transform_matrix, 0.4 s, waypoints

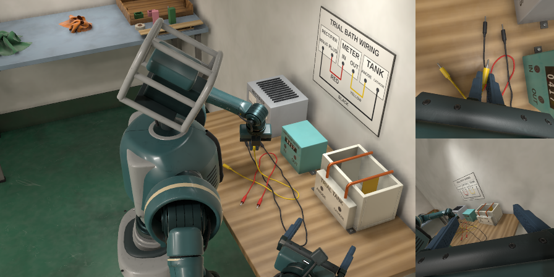R 337 -357 437, 60 80 -7, 78 -60 -16, 110. L 333 434 87, 4 37 -93, 99 -11 0, 11. Base. Camera 43 -1089 1250, 6 81 -59, 100 -9 -2
right matrix: 0.168 0.781 0.602 0.337 -0.041 -0.604 0.796 -0.357 0.985 -0.159 -0.070 0.437; gripper: 0.110
left matrix: 0.099 0.994 0.045 0.333 0.924 -0.109 0.367 0.434 0.369 0.005 -0.929 0.087; gripper: 0.011
base: 0.000 0.000 0.000

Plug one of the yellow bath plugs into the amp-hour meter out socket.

right matrix: 0.168 0.781 0.601 0.337 -0.041 -0.604 0.796 -0.357 0.985 -0.159 -0.070 0.437
left matrix: 0.496 0.843 0.207 0.364 0.784 -0.537 0.311 0.412 0.373 0.008 -0.928 0.089; gripper: 0.000
